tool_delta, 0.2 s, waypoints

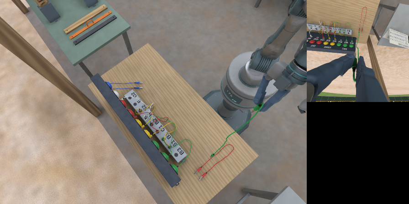R 308 658 222, -36 86 -37, 52 -15 -84, 11. Base. Camera 1382, -9 93 36, 100 9 0

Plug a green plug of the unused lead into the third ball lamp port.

R497489509501499506489 B500500500
